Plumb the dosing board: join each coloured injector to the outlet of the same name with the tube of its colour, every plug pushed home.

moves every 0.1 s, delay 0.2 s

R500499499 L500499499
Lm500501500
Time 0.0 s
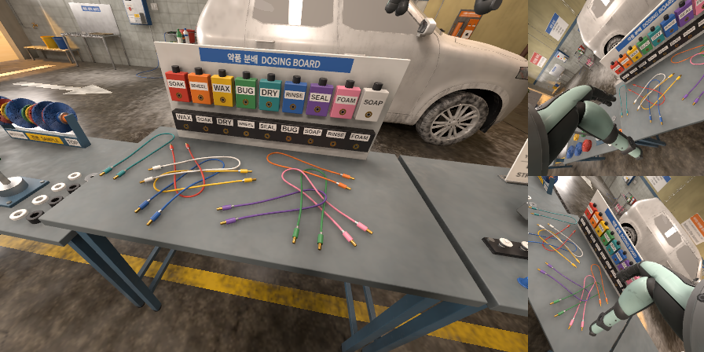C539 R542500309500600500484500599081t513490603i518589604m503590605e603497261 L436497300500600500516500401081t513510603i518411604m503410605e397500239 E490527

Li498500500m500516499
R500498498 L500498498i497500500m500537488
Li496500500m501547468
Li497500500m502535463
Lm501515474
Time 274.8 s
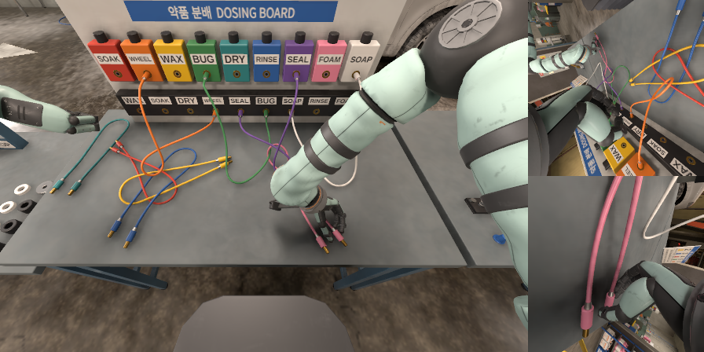C554 R547622290538567436569525568025t512511604i515548592m503549605e555524299 L416566327499560580405473519000t515469591i515452592m505463563e371569242 E500545

hold
Rt501512500
Rt501518500
Rt500516500
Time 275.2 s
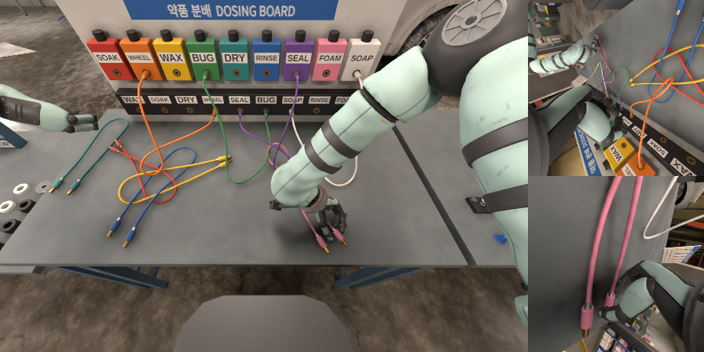C554 R548621290538567436569525568025t512511604i515548592m503549605e556523299 L416565327499559580405473519000t515469591i515452592m505463563e371568241 E500545

hold
Rt500505500
Rt500506500
Rt500508499
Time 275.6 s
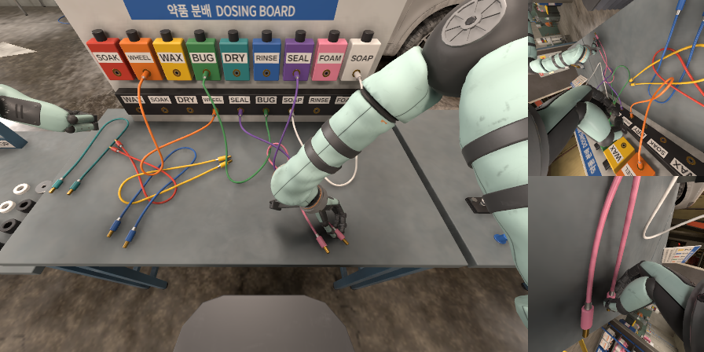C554 R548621290538567436569525568010t513526605i515548592m503549605e556523299 L416565327499560580405473519000t515469591i515452592m505463563e371568241 E500545

Rt500509499
Rt500509498m500499499
Rt500508497m500498499
Rt500507495m500497498
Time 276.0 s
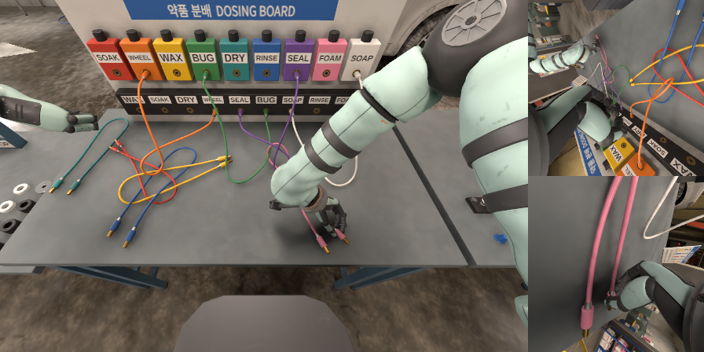C554 R548621290538567436569525568008t513529605i515549592m503550606e556523299 L416565327499560580405473519000t515469591i515452592m505463563e371568241 E500545

hold
hold
R500501500496499497500
R500503500492499495500
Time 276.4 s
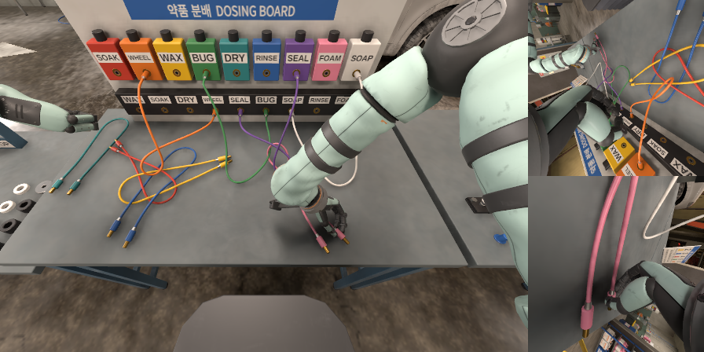C554 R548621290538567436569525568008t513529604i515549592m503550605e556523299 L416565327499560580405473519000t515469591i515452592m505463563e371568241 E500545

R500503499494500496500
Rt501499503m501499501
R501500499t502499504
Rt504500503m502498502
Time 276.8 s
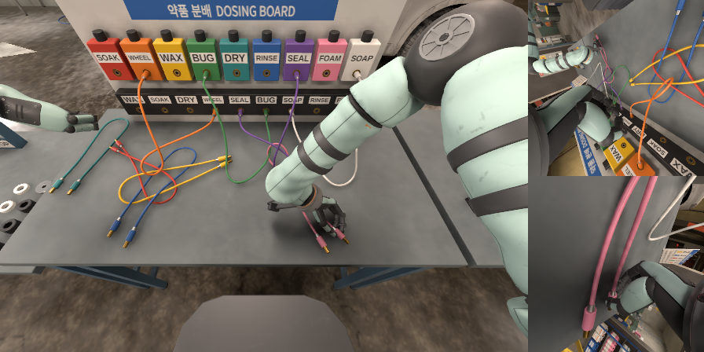C554 R547622290542559432570526566008t512529603i515549592m503550605e553526300 L416565327499560580405473519000t515469591i515452592m505463563e371568242 E500545

Rt503503501m501497501
Rt504519494m501497499
Rt504528487m500497497
Rt503527488m500497496
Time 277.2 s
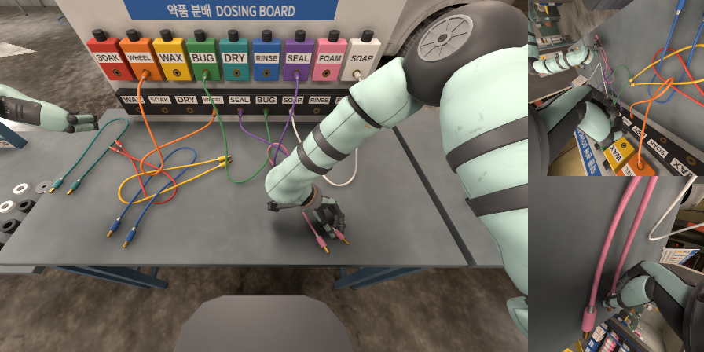C554 R547622290542559432570526566010t514526607i515547592m504549607e553526300 L416565327499560580405473519000t515469591i515452592m505463563e371568241 E500545

Rt503524489i500498499m499496495
Rt503522490i501496499m499493494
Rt503521491m500491494
Rm501488495
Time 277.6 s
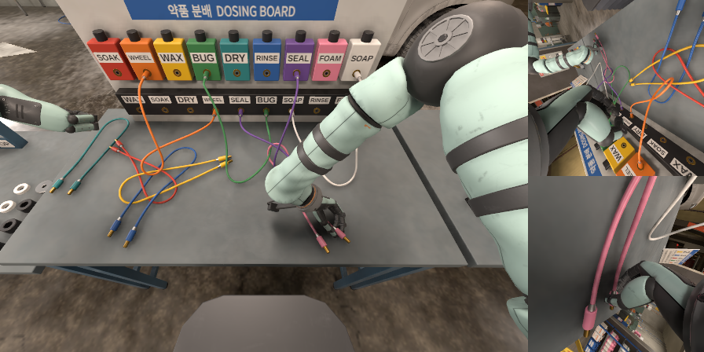C554 R547622290542559432570527566006t513532605i515551592m503552605e553526300 L416565327499559580405473519000t515469591i515452592m505463563e371568242 E500545

Ri500495499m502486496
Rm502487498
hold
hold
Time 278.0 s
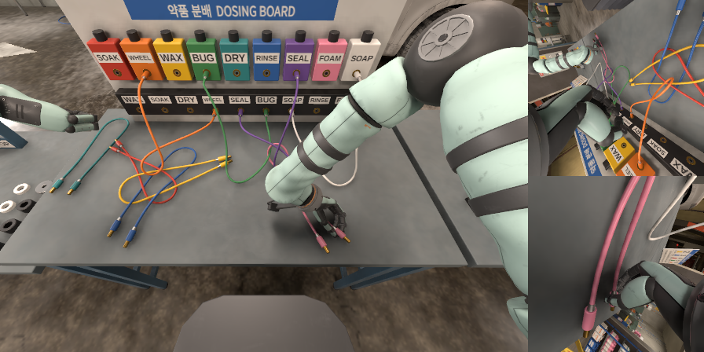C554 R547622290542559432570527566006t513532605i515550592m503550605e553526300 L416565327499560580405473519000t515469591i515452592m505463563e371568242 E500545

R501488505m500498497
R501475512m500497496
R501464519t500521491m501497495
R501457526t498519492m501494495
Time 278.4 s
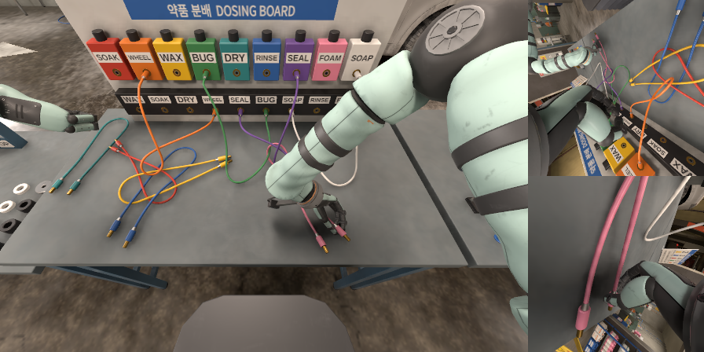C554 R548620291542559432570527566006t515532605i515550592m503550607e553525299 L416565327499560580405473519000t515469591i515452592m505463563e371568242 E500545

R501455531500499500500t497519492m501491495
R501458532500496500500m501488497e506482492
R500463528500488500500e506485493
R499469523500480500500e506488494
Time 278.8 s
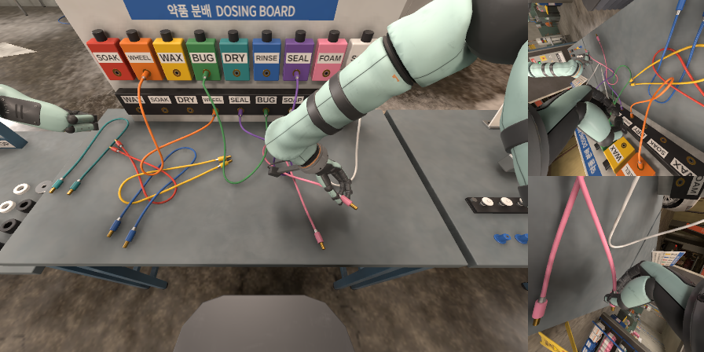C554 R548601304543560432569527567005t514533605i515551592m503551604e556513295 L416565327499560580405473519000t515469591i515452592m505463563e371568242 E500545

R499473520500477500500t501519492m500496500e509491495
R500475518501476500500m500495500e512493496
R501477517501475500500t500520492m500493499
R502477517500475501500m501491497
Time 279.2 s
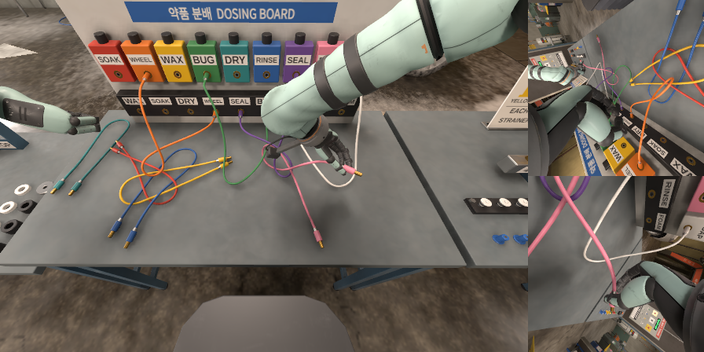C554 R547590315558560445550527582006t514533605i515550593m503551606e560507292 L416566327499560580405473519000t515469591i515452592m505463563e371569242 E500545

R506479518500476501500t499519492i501495498m501489495
R509481519501476500500m501488493
R513484519501476500500
R516486519500476501500
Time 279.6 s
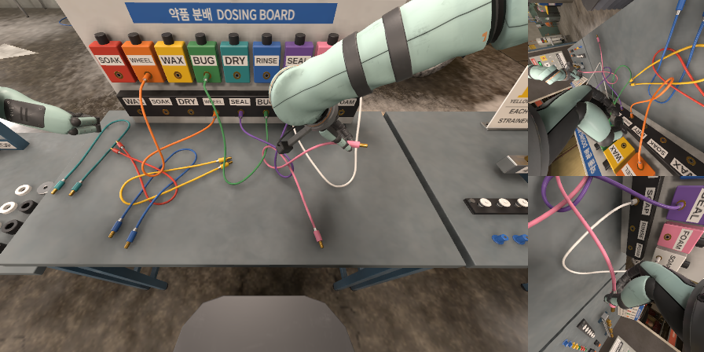C554 R549580325575561474512527596005t514533605i515551593m503551607e570505290 L416566327499560580405473519000t515469591i515452592m505463563e371569242 E500545

R518488519500476501500t501519492m501498499
R520490519500476501500m501497499
R520491519500476500500t500519492m502495498
R521490519500476500500t499518492m501492497
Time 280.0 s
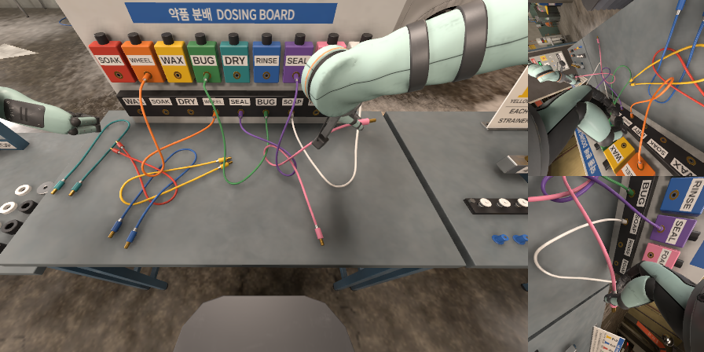C554 R556574335579562503476527593005t514533605i515551592m503551606e588509287 L416566327499560580405473519000t515469591i515452592m505463563e371569242 E500545

R521490519500476500500m501489496
R521491519500476501500t498518492m500487494
R522491519500476501500
R522490519500476500500
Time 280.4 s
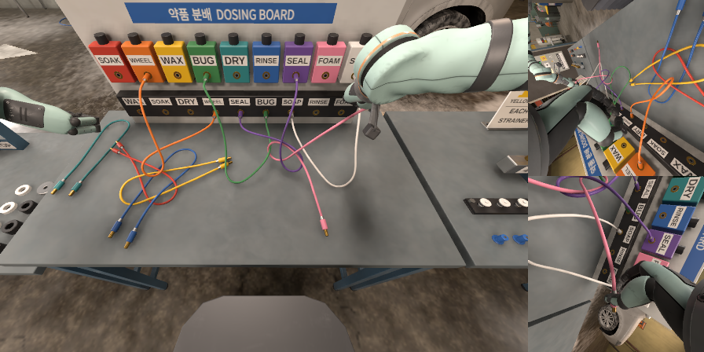C554 R564571345572562530444527578005t514533605i515551592m504551606e606517280 L416566327499560580405473519000t515469591i515452592m505463563e371569242 E500545

R522491519500475500500
R521493520500475501500t501518492m500498499
R521499520500476501500m501497499
R519508519500476500500t500517492m501496499
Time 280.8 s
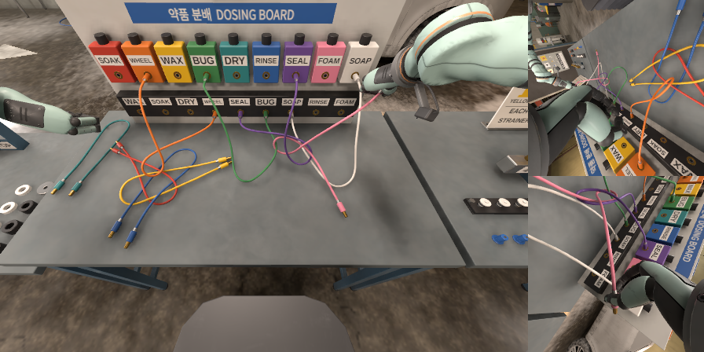C554 R573567355556563554419527553005t514533605i515551592m503550605e618522270 L416566327499560580405473519000t515469591i515452592m505463563e370569242 E500545

R514517515500475500500t499516493m501494498
R510524509500475500500t497509496i501494497m500498500
R506528505500476500500i501494498m500501500
R503532503500477500500
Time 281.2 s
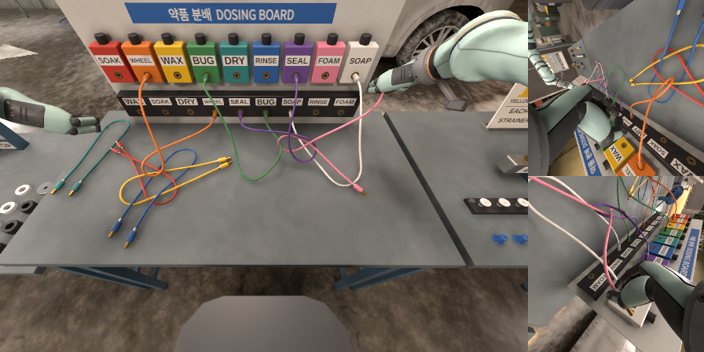C554 R579573363533564570406527520000t515540602i515551592m504547605e622527267 L416566327499560580405473519000t515469591i515452592m505463563e370569242 E500545

R502541504500483500500
R500549505501490500500
R496551507e493527515
R491546509e489524518
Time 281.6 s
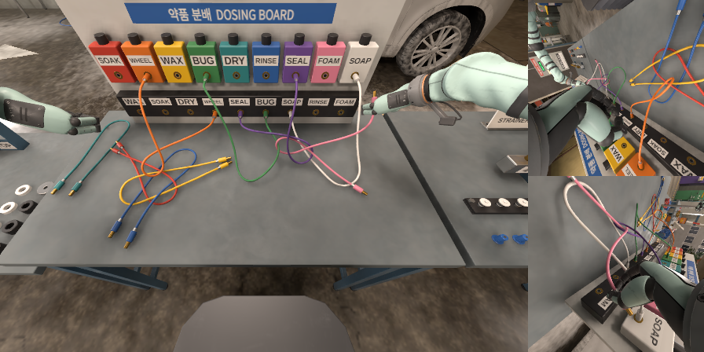C554 R580587365513564576404526494000t515539602i515551592m503548605e623538269 L416566327499560580405473519000t515469591i515452592m505463563e370569242 E500545

R480529510e485516520
R472512511e482508522
R477502512e483503519
R487499511
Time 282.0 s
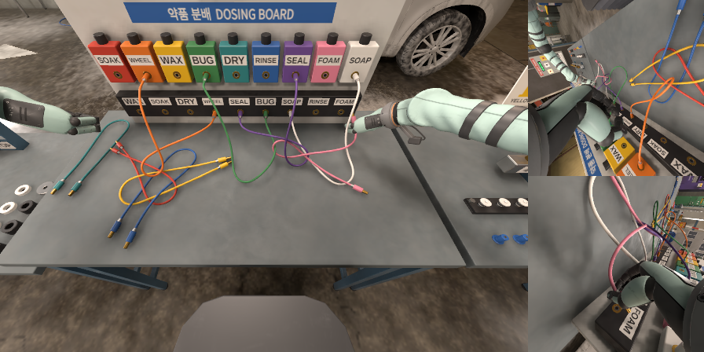C554 R575606370510564577404526491000t513540602i515551593m503549605e619548276 L416566327499560580406473519000t515469591i515452592m505463563e370569242 E500545

R494498506
hold
hold
hold
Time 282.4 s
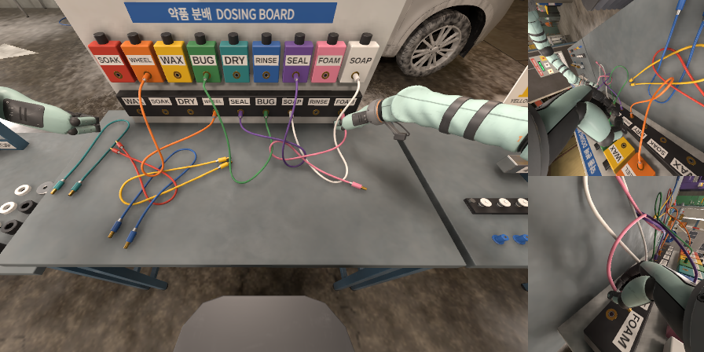C554 R569607375510564577404526491000t513540602i515551593m504549605e614549281 L416566327499560580405473519000t515469591i515452592m505463563e371569242 E500545

hold
hold
R500498499
hold
R500498499
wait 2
R506498492
R514496484
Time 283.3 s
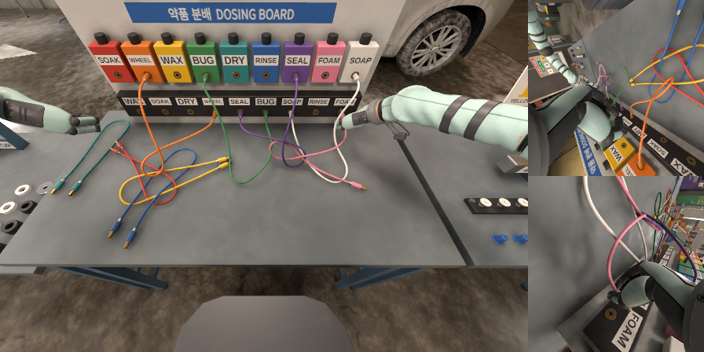C554 R568607375510563577404526491000t513540602i515551593m504549605e614549282 L416566327499560580405473519000t515469591i515452592m505463563e370569242 E500545

R524491482
R530486483
R526477483500501500500
R518470482500503500500
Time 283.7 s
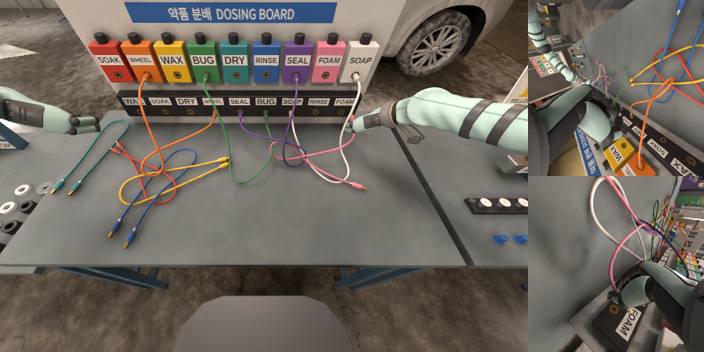C554 R576605369510563577404527491000t513540602i515551593m504549605e619547276 L416566327499560580405473519000t515469591i515452592m505463563e371569242 E500545

R509470481500510499500
R503475479499518499500
R499481476500521500500
R498485475500521501500e502480487
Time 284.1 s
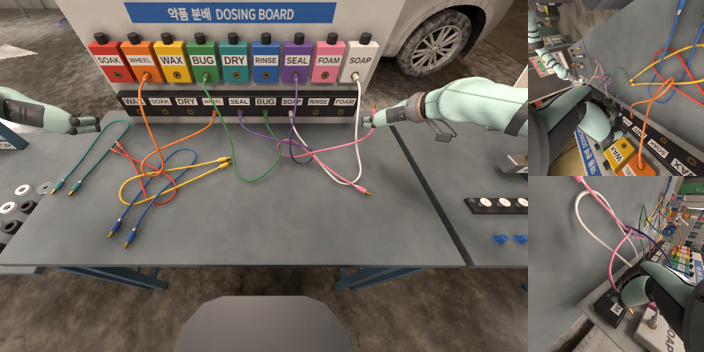C554 R583593361519563575404527502000t513540602i515551593m504549605e625539266 L416566327499560580406473519000t515469591i515452592m505463563e370569242 E500545

R498487475500522501500
R498489475500522500500
R497491475500523500500
R497492475500523500500
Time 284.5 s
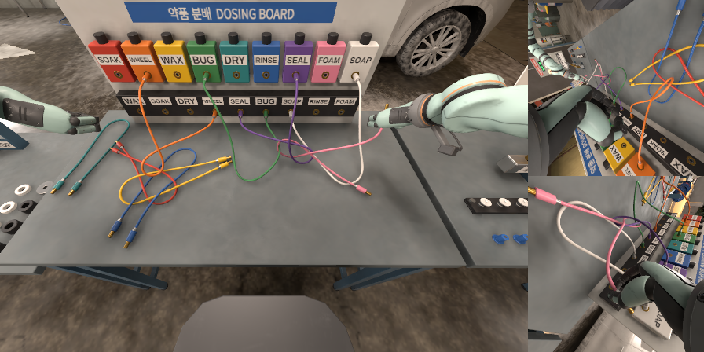C554 R583587350542563565409527533000t513540602i515551593m504549605e627530260 L416566327499560580405473519000t515469591i515452592m505463563e370569242 E500545

R495495475501522500500
R493497475500522500500
R492500477500523500500
R491502479500523500500
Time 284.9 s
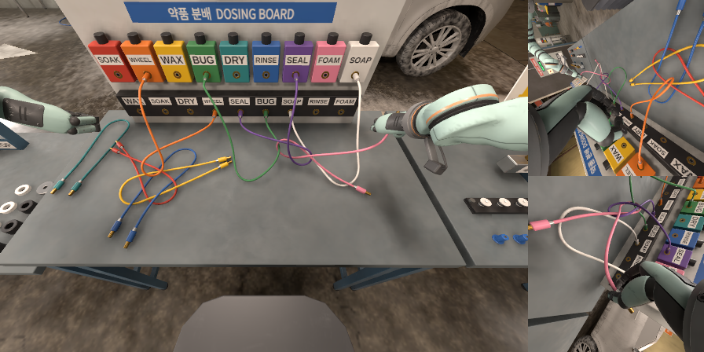C554 R581585338562562548426527561000t513540602i515551593m504549605e627529259 L416566327499560580405473519000t515469591i515452592m505463563e370569242 E500545

R489504482500522499500
R488506484500522499500e476495532
R488508481500523499500
R487508478500523499500
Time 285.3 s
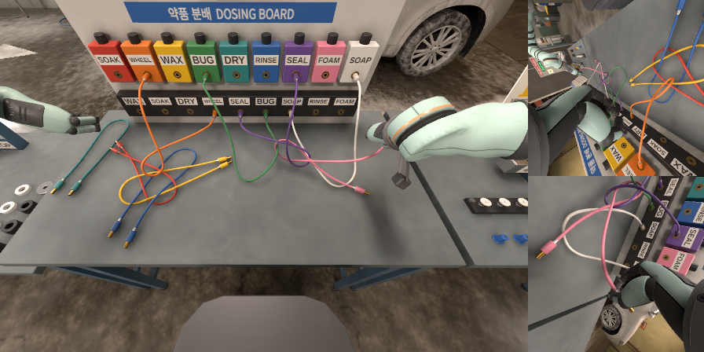C554 R578586330573562528447527580000t513540602i515551593m504549605e621529269 L416566327499560580405473519000t515469591i515452592m505463563e370569242 E500545

R488509475500522500500
R489510474500522500500
R488510476500522500500
R488511479500523500500
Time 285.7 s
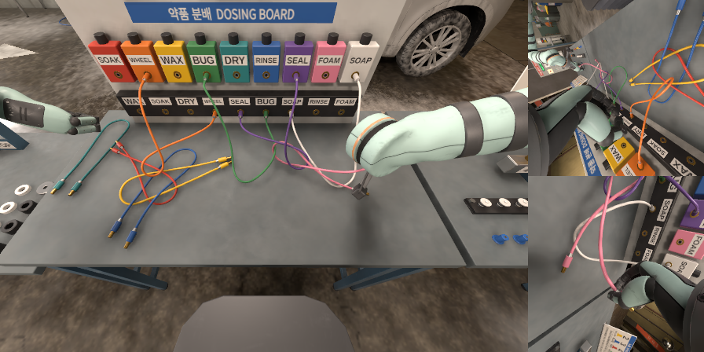C554 R572591320579561502477527594000t513540602i515551593m504549605e609526282 L416566327499560580405473519000t515469591i515452592m505463563e371569242 E500545

R488512481500523499500
R487513483500523500500
R487514484499522500500
R488516485499522500500
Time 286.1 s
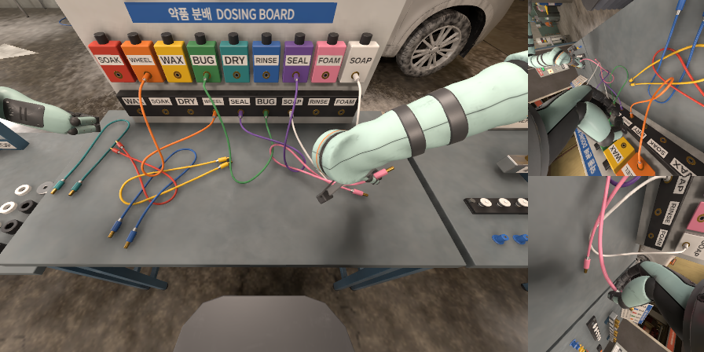C554 R567596310576560476510527596000t512540602i515551593m504549605e593521291 L416566327499560580405473519000t515469591i515452592m505463563e371569242 E500545

R488517487500522500500
R488518489500522500500
R488521489500522501500e481518510
R489524490500520501500t504508497m500501501e486520509
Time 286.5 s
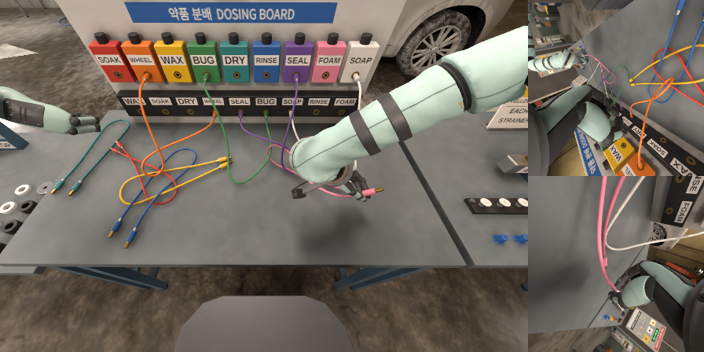C554 R560604303564560451542527587000t512540602i516551593m504549605e578521296 L416566327499560580405473519000t515469591i515452592m505463563e371569242 E500545

R492525492500512500500t505507497e490521508
R495524494500505500500t506507497
R498520495
R500513498t502507497
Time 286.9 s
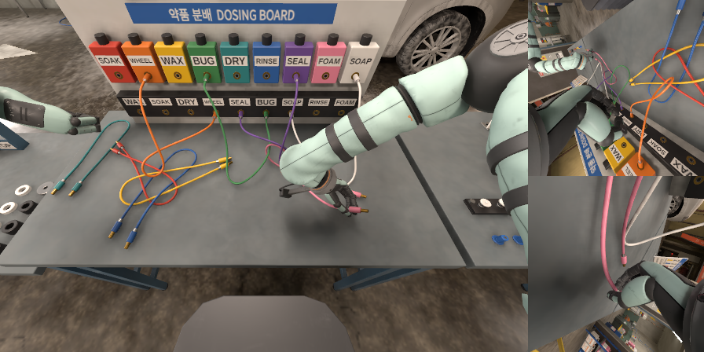C554 R555616299548559435564527572000t514540602i516550592m503550606e571529300 L416566327499560580405473519000t515469591i515452592m505463563e371569242 E500545

Rt499507497i500496499m500499499
R501501499
hold
hold
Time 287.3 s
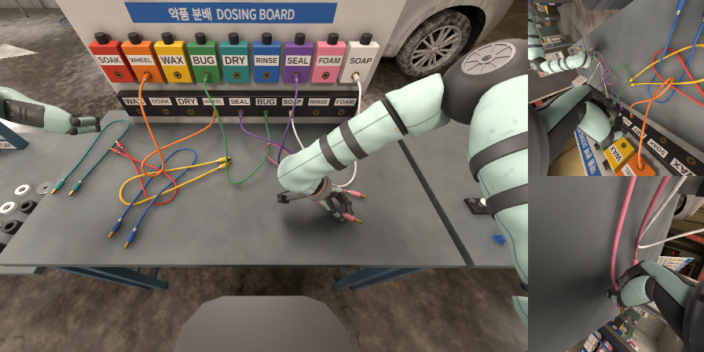C554 R554621298547559435565527571000t517540602i516549592m503549606e570534302 L416566327499560580405473519000t515469591i515452592m505463563e371569242 E500545

hold
Rt497490503i502493500m500507500
Rt497476503i502501505m500513500
Rt498471503i501512506m500516501
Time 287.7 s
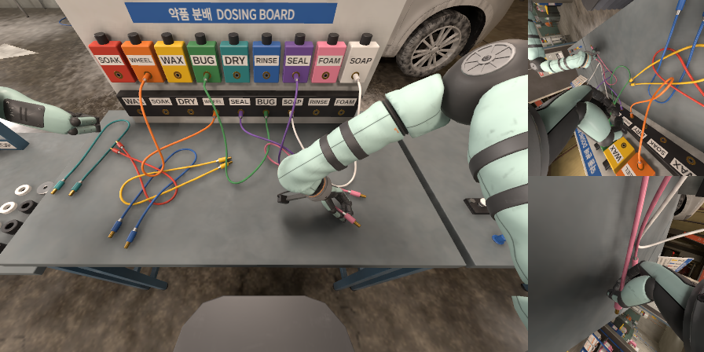C554 R554621298547559435565527571000t516541602i516548592m503549605e570534302 L416566327499560580405473519000t515469591i515452592m505463563e371569242 E500545

Rt499463501i500517507m500517501
Rt500471499i500515505m500518500
Rt500477497i501513503
Rt500487497i501512503
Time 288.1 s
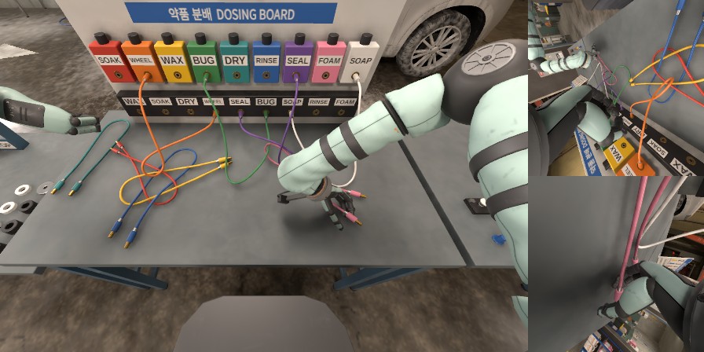C554 R554621298547559435565527571046t513506606i517559600m503568606e570534302 L416566327499560580405473519000t515469591i515452592m505463563e371569242 E500545

Ri501511502
Ri502511502
Ri503511502
Ri503511501
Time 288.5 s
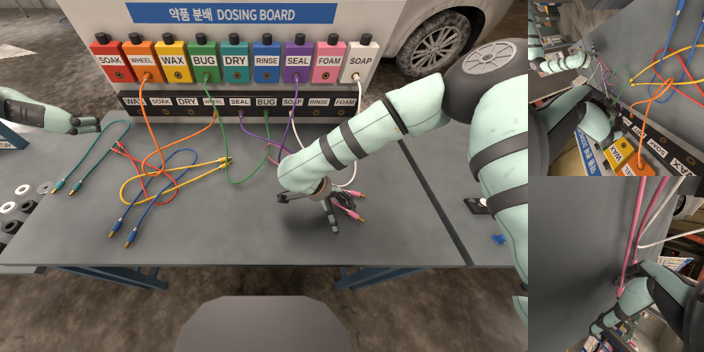C554 R554621298547559435565527572071t513489603i517567603m503578605e570534302 L416566327499559580405473519000t515469591i515452592m505463563e371569242 E500545

Ri504513501
R503501500i505515500
R505496503i505517500
R508491505i506519499
R505481506i504517498
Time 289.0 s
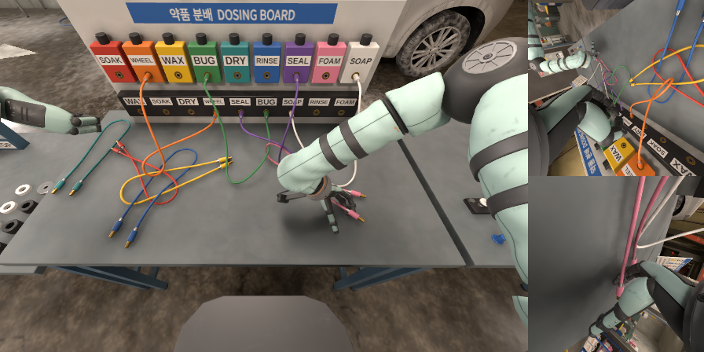C554 R554620299548559435565526572072t513488603i517568604m503578605e570534302 L416566327499559580405473519000t515469591i515452592m505463563e371569242 E500545

R500472506i500510499
R497472504i496498501e503483495
R497476502i496491502e503488496
R499482501499501500500i497490502e499490497
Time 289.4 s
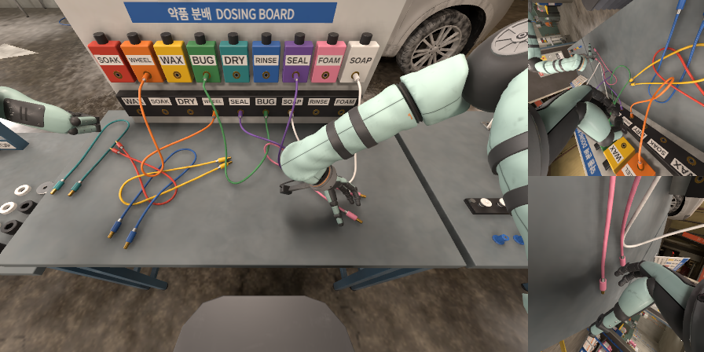C554 R555613301547560435564527572081t513488603i522589603m503578605e571527300 L416566327499560580406473519000t515469591i515452592m505463563e370569241 E500545

R500488501
R501494501500500500500
hold
hold
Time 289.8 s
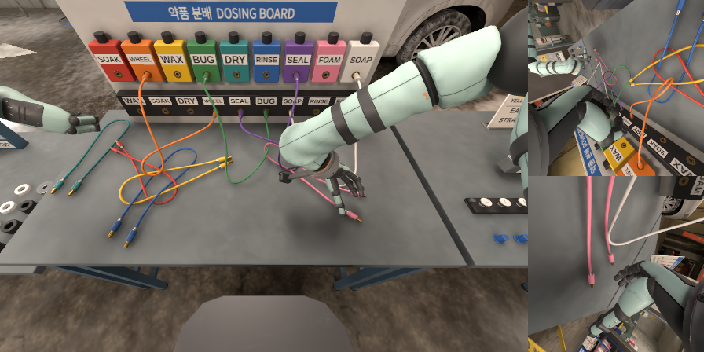C554 R554605302547559434565528571078t513488603i518580605m503578605e572522298 L416566327499560580405473519000t515469591i515452592m505463563e371569242 E500545

hold
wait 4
R502499503t500510501i495497493m501466481
R503498509500499500500t500510500m502458457
R503498513500494500500t500509498i496498493
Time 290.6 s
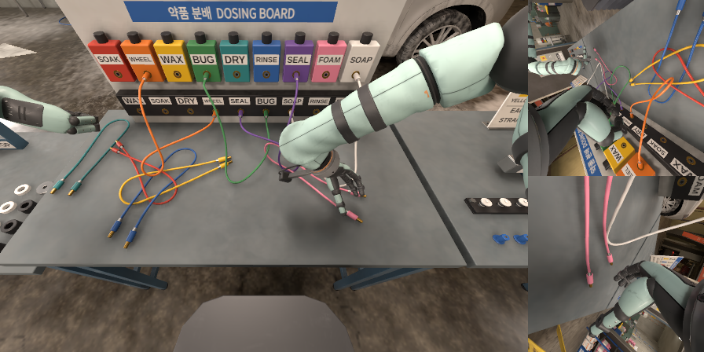C554 R554604303547559434565527571076t513489603i517579605m503576605e572521298 L416566327499560580405473519000t515469591i515452592m505463563e371569242 E500545

R502498516500489500500t500507495i499497494
R502498517501486500500t500505494i500495494
R503498517501485500500t500505494i500495495
R504500516500485500500t500505493i500495497
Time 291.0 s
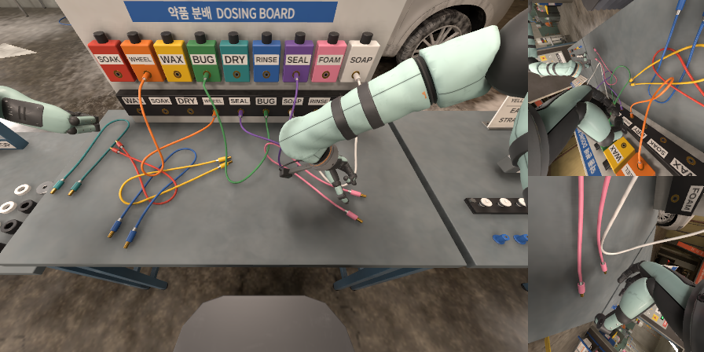C554 R555604309554559440556527578041t513501601i513573596m505536563e572523298 L416566327499560580405473519000t515469591i515452592m505463563e371569242 E500545

R505502516500484501500t500504494i500496498e511514502
R506504515501484501500t500504495i501496499e516516501
R507507513501485500500t500504497i501495500
R507511508501485500500t500505499i500495501
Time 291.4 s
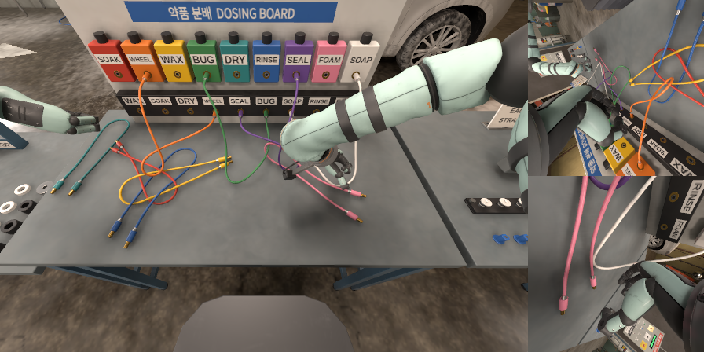C554 R557605317565559452539528588032t513507593i513567591m505536562e576526299 L416566327499560580405473519000t515469591i515452592m505463563e371569242 E500545

R508514503501486500500t500504499i500495500
R507513500500492500500t500505500i500495500
R506512498500497501500t501504500i501495500
R505508498t501503500i501495500
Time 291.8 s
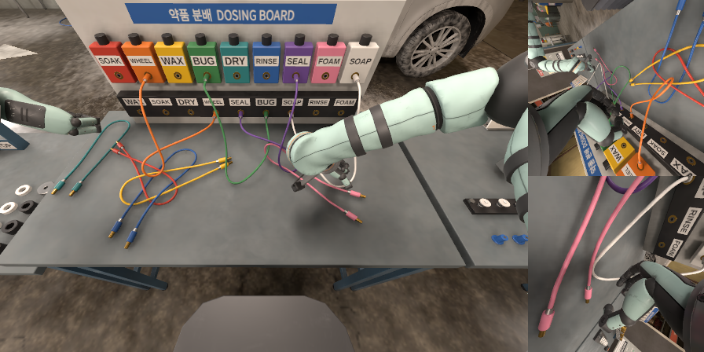C554 R560611322575559470517527595023t513513590i514561592m505536562e582533299 L416567327499560580405473519000t515469591i515452592m505463563e371569242 E500545

R504505498t501503500i501495500
Rt500503500i500495500
Rt500504500i500495500
Rt500505500i500495500
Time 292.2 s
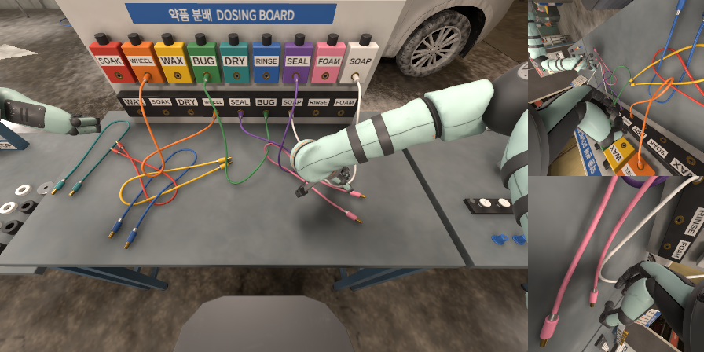C554 R562615322575560471516527595017t514517591i515555592m505536562e584537299 L416566327499560580405473519000t515469591i515452592m505463563e371569242 E500545

Rt501505500i501495500
Rt501505500
Rt500504500
Rt500504500i500499500
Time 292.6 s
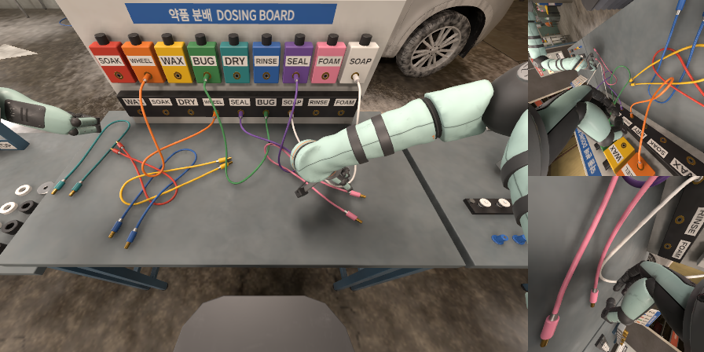C554 R562615322574560471516527595008t514522591i515550592m505536562e584537299 L416567327499560580405473519000t515469591i515452592m505463563e371569242 E500545

Rt500504500
Rt500504500
Rt500504500
Rt500495506i500498499m500495503
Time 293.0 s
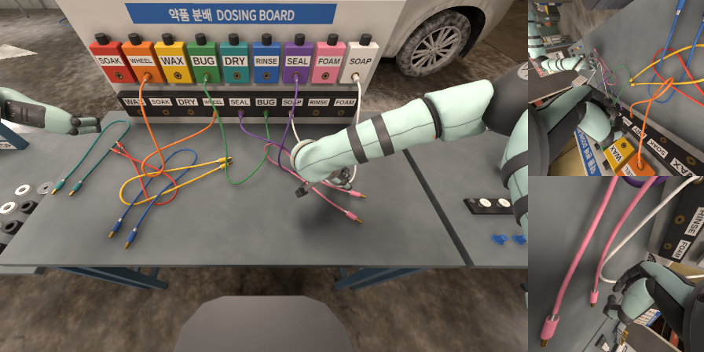C554 R562615322574560471516527595002t515527591i516548592m505536562e584537299 L416566327499560580405473519000t515469591i515452592m505463563e371569242 E500545

Rt499488510m500498507
Rt499488509m499504512
Rt499491506m499505512
Rt499494504m499504510
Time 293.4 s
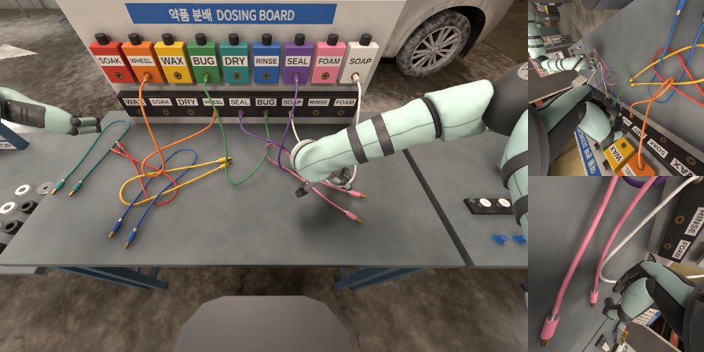C554 R562615322574560471516527595006t514521598i516546591m505533567e584537299 L416566327499560580405473519000t515469591i515452592m505463563e371569242 E500545

Rt499495503m500502508
Rt499496502m500501507
Rm500501507
Rm500501507
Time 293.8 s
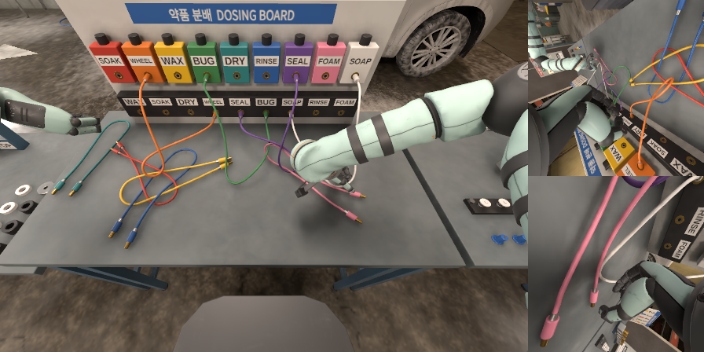C554 R562615322574560471516527595017t513513604i516546591m504538580e584537299 L416566327499560580405473519000t515469591i515452592m505463563e371569242 E500545

Rm500502507
Rm500502507
Rm500503507
Rm500503507
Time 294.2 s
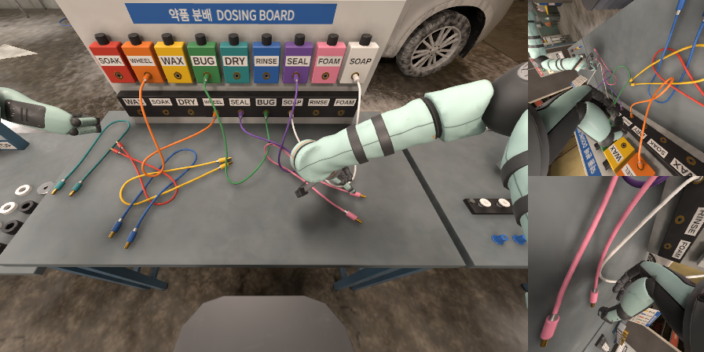C554 R562615322574560471516527595019t512511604i516546591m504539588e584537299 L416566327499560580405473519000t515469591i515452592m505463563e371569242 E500545

R501499499m500504506
R505500498m500504506
R510502496m499505506
R516503494m499505506
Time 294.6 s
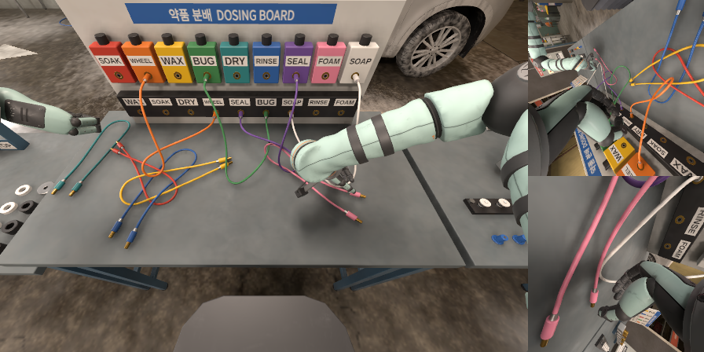C554 R562615322574560471516527595021t512511604i516546591m504543598e584537299 L416567327499560580405473519000t515469591i515452592m505463563e371569242 E500545

R520504493500500499500
R521507492m500502502e516508495
R520508492e517510494
R514509495
